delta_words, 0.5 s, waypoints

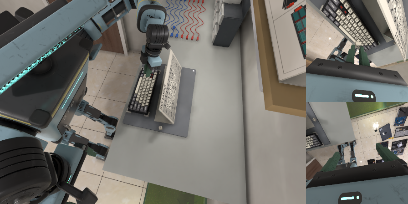R -188 435 17, 0 100 0, -24 0 -97, 110. L -38 601 484, -23 97 -11, 41 -1 -91, 14. Base. Camera 770, -1 88 47, 100 1 0

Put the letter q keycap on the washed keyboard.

R right 0 tipaway 0 L right 16 down 59 away 77 ccw 42 close 5 B500500500
